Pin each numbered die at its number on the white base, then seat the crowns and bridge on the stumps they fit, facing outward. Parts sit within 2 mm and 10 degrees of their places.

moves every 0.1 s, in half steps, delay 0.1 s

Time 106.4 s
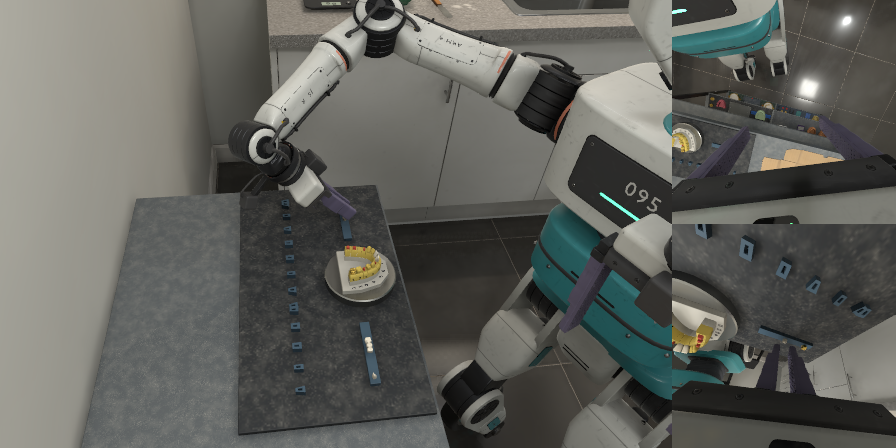C544 R511670438558576528458500591016e520592470 L580623325500600500551500414128e628575271

hold
R500506500
R499512498
R499512498
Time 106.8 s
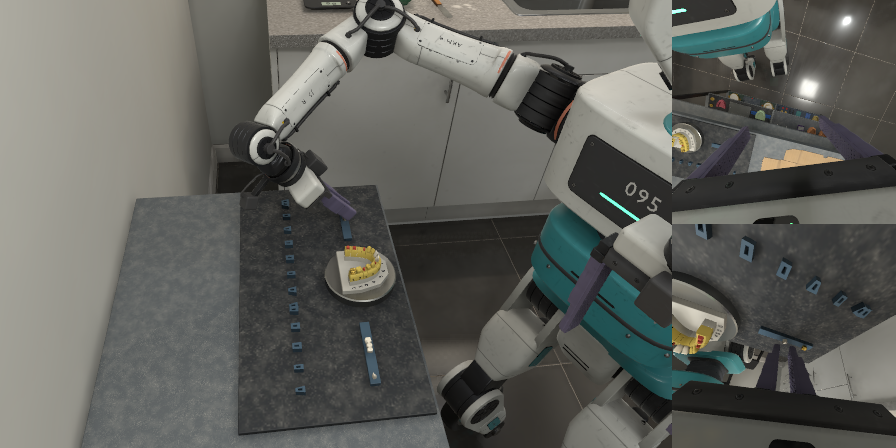C544 R511671437558577528457500590016e520593470 L580623325500600500551500414128e628575271

R499508498
R500504500
R500502500
R500502500500500500484
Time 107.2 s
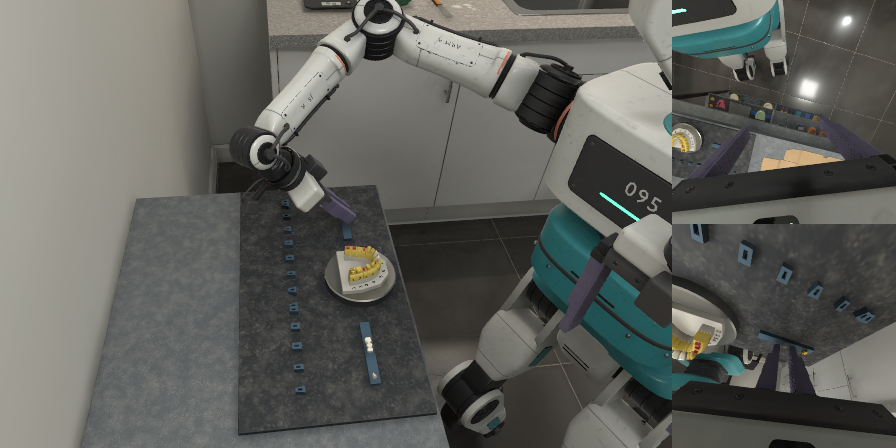C544 R511672437558577528457500590016e520593470 L580623325500600500551500414128e628575271

hold
hold
hold
hold
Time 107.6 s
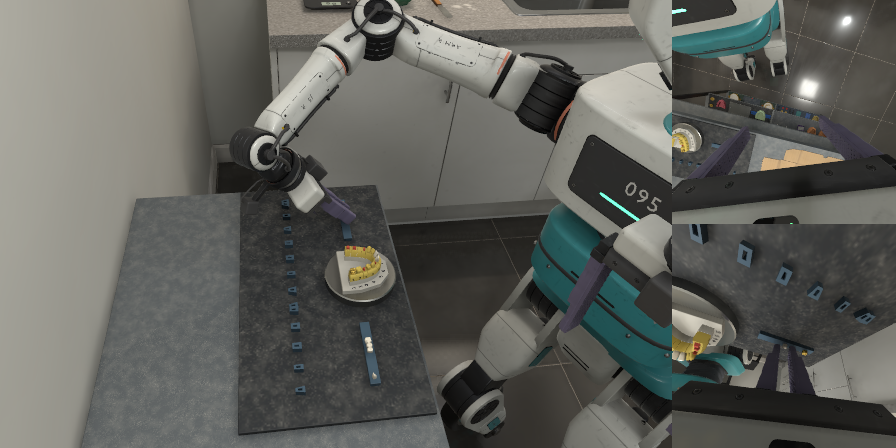C544 R511672437558577528457500590008e520593470 L580623325500600500551500414128e628575271

hold
R500496500
R500484500
R501470496
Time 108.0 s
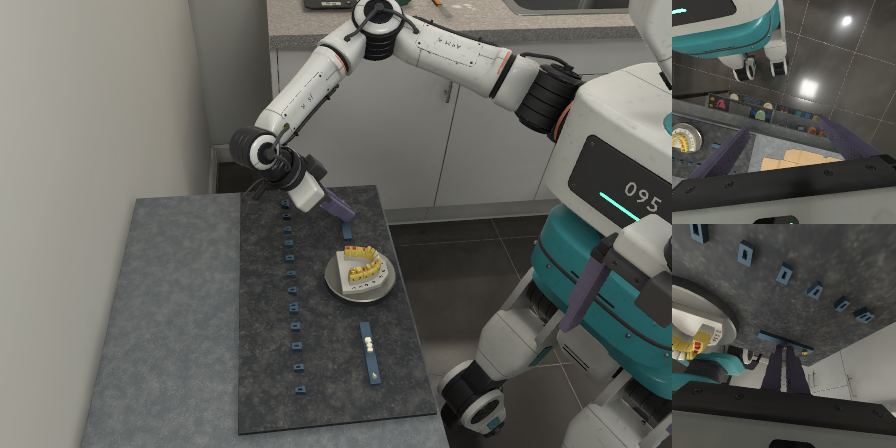C544 R511671437558577528457500590008e520593470 L580623325500600500551500414128e628575271

R504452478
R508438456499502498500
R513442431
R516456414500502500500
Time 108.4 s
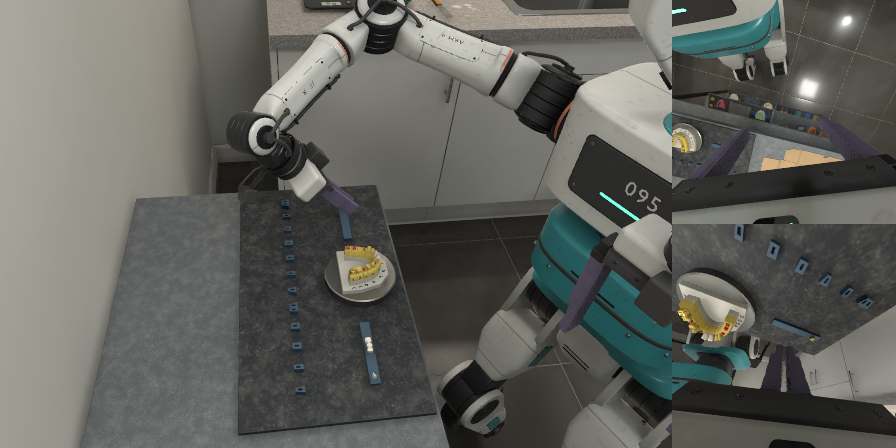C544 R513658426558577527458500591008e520588466 L580623325500600500551500414128e628575271

R519476402500504500500e486480431
R519490398e488486424
R518498401500504500500e487498422
R516502407e491502430
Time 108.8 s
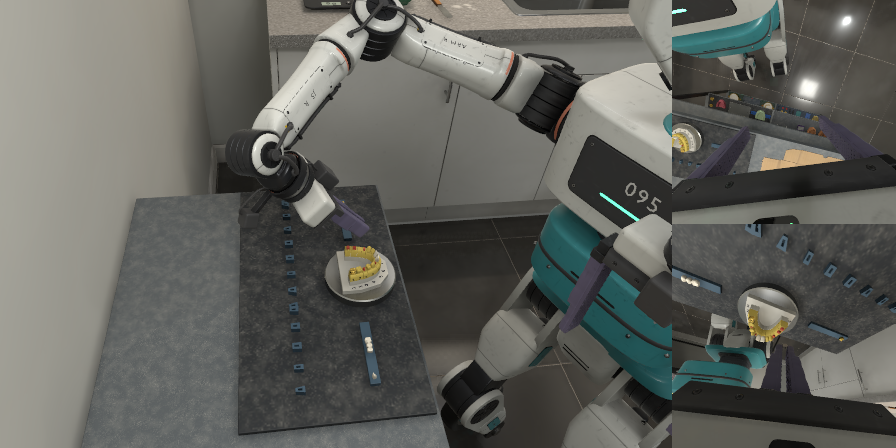C544 R516656406559577526460499592008e517586450 L580623325500600500551500414128e628575271

R512508429e496502447
R508514456498502501500
R502510480
R501504496
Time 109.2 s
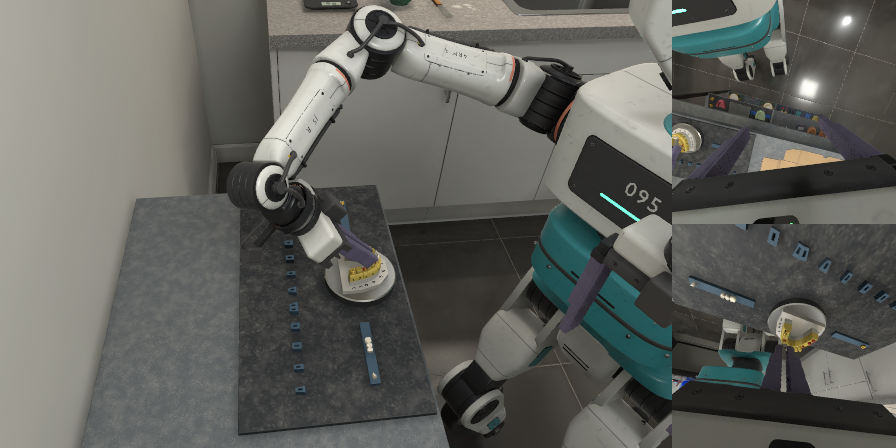C544 R518658395559577525461500592008e516587441 L580623325500600500551500414128e628575271

hold
hold
R498504501
R498508501500498500500
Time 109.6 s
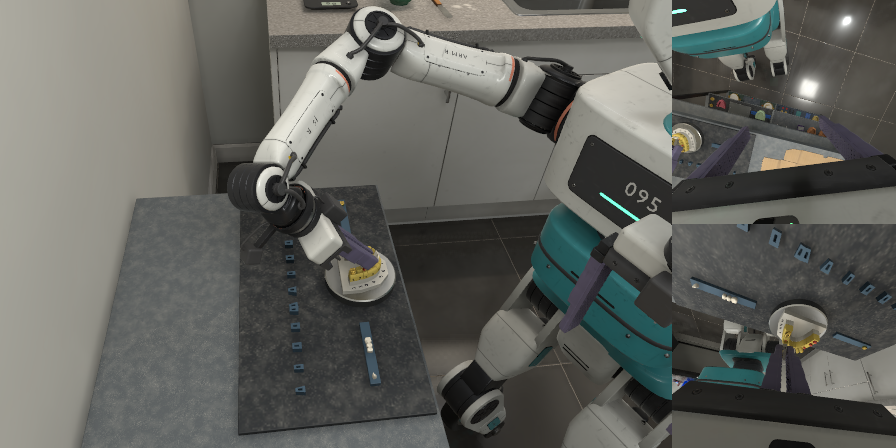C544 R518658395559577525461500592008e516587441 L580623325500600500551500414128e628575271

R498510501
R498508501
R500508500
R500506500
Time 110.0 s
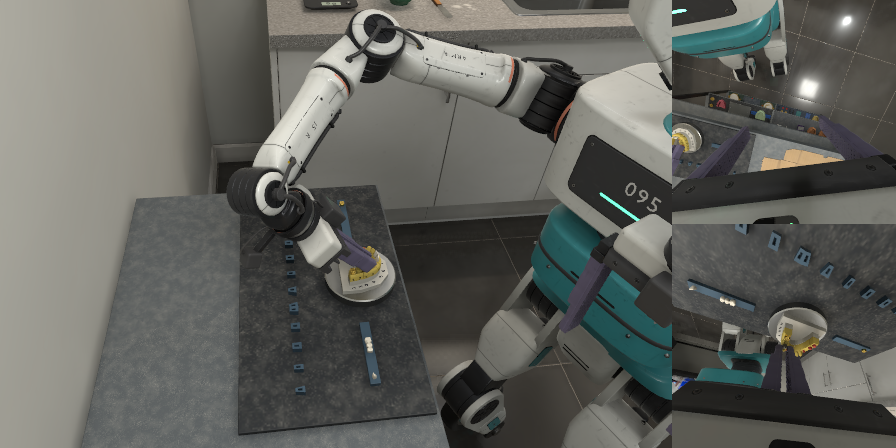C544 R518660395559577526460500592008e516588440 L580623325500600500551500414128e628575271

R500504500
hold
hold
hold
R500502500
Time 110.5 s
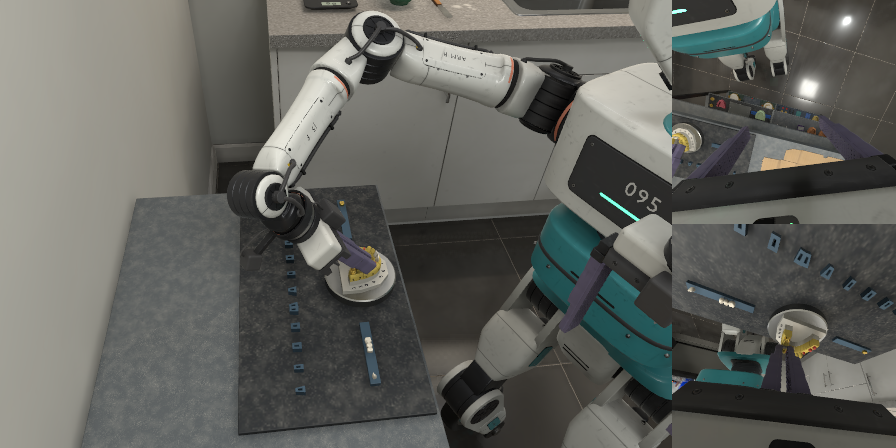C544 R518660395559577526460500592008e515588440 L580623325500600500551500414128e628575271

R500504500500500500510
R500502500500500500504
hold
hold
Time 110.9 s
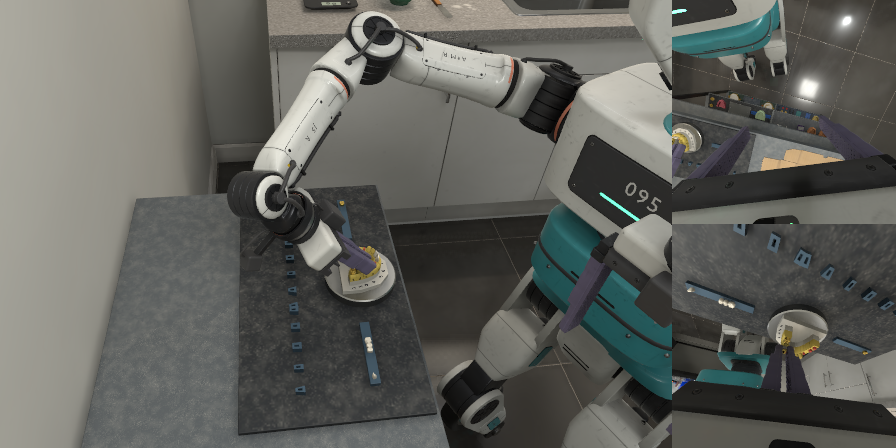C544 R518661395559577526460500592018e515588440 L580623325500600500551500414128e628575271

R500498500
R502486499500502500500
R503474495501506504500
R503476474502524512500
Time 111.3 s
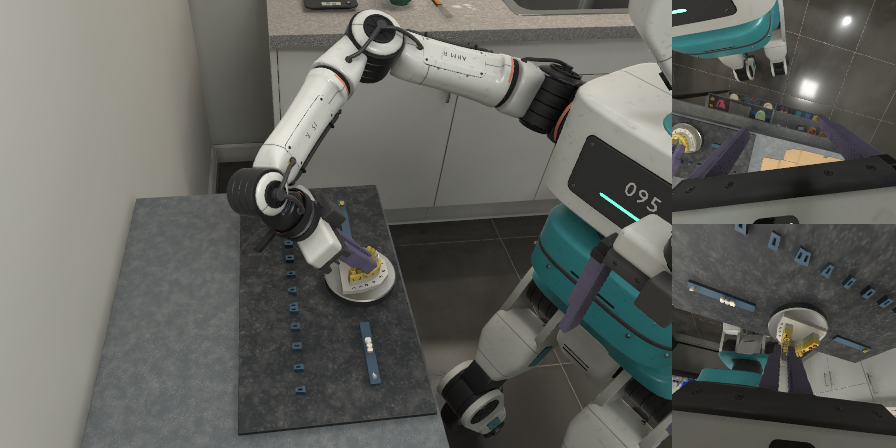C544 R518658395558577525462499593012e516587441 L580623325500600500551500414128e628575271

R505484448502544520500
R507492433503556524500
R507498425501562523500
R505502421499566519500e504492522
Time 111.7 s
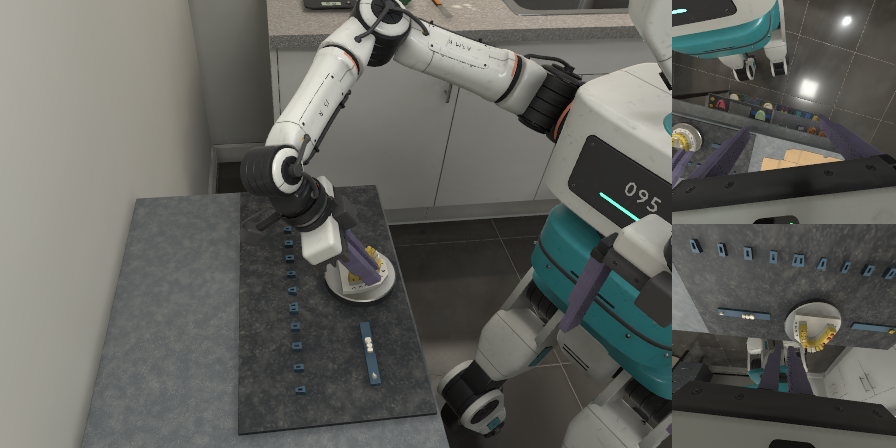C544 R520656381550586504501494600012e518581444 L580623325500600500551500414128e628575271

R505502421498568513500e504492520
R504506424494568508500
R502510424493568506500
R501518427492568500500
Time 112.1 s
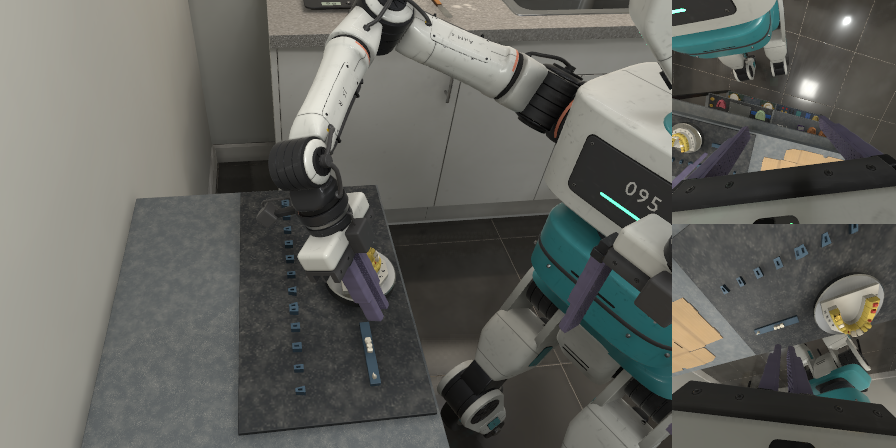C544 R521658362537590475556499583012e519579447 L580623325500600500551500414128e628575271

R500526431489568497500
R497538442485566492500e495522525
R497546457484560490500e493528525
R496542474488546489500e494526523
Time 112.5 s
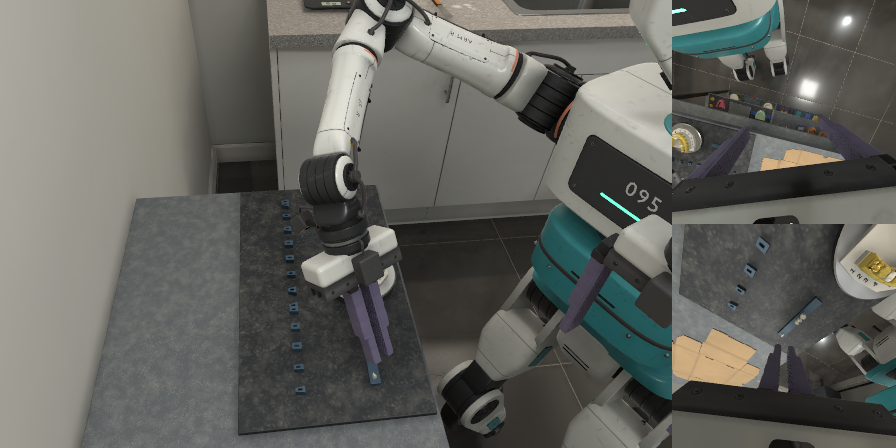C544 R520665351526585454585501552012e518582451 L580623325500600500551500414128e628575271

R498532488491530492500e493528519
R499520498495514497500
hold
R500500500500500500500
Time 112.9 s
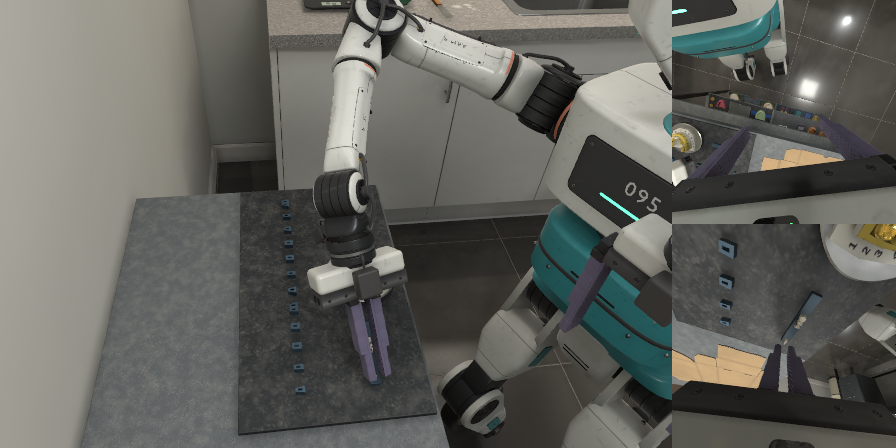C544 R520669350522582447592500539012e517585454 L580623325500600500551500414128e628575271

hold
R500502500
R500508500
R500514500
R501514502
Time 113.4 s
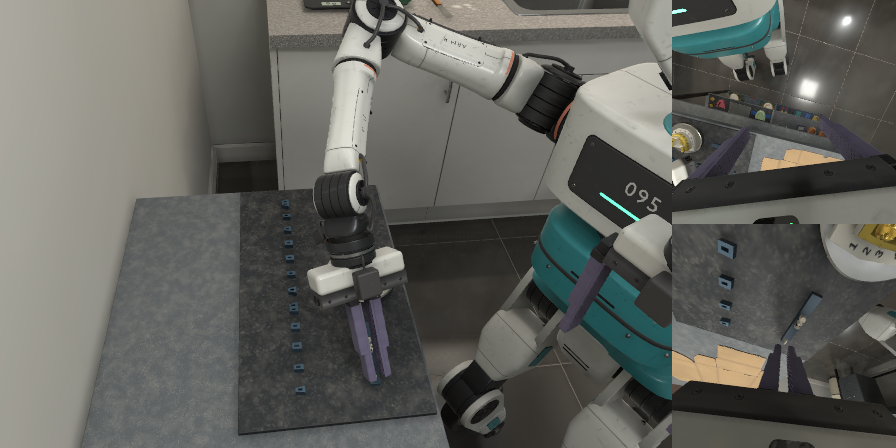C544 R520670350523582447592500540012e517586453 L580623325500600500551500414128e628575271

R501510502
hold
R500502500500502500488
hold
